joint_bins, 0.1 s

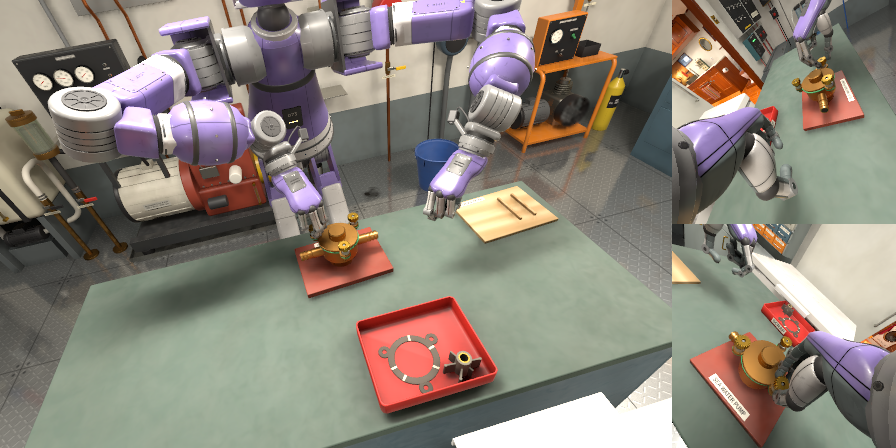R joints 120 36 -117 139 -145 73 -81, 385 -40 111, -1 0 -100, 95 30 -1, 16, tips 15 30 124, 24 61 125, 6 62 125, -10 40 63. L joints 127 67 -119 106 114 -40 -42, 471 225 121, 0 0 -100, -42 91 0, 16, tips 17 -25 107, 17 -68 108, 6 -43 74, -10 -40 66. Torso joints 434. Base. Camera 952 -94 607, -74 14 -66, 28 95 -12

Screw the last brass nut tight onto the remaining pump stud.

122 113 135 121 144 157 166 3 128 128 128 128 128 128 128 128 128 128 128 127 128 128 128 128 128 128 128 41 128 128 128 128 128 128 128 128 128 128 128 128 128 128 128 128
